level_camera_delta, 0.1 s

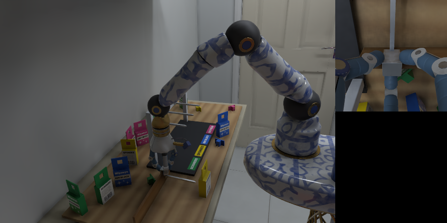R -54 602 802, 0 100 0, -79 0 -62, 23, tips 0 -18 147, 18 10 147, -17 10 147. Base. Camera 673, -3 42 91, 100 7 0

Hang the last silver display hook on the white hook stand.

R500473500500500500485t500507497i490495495m510493495 B500500500
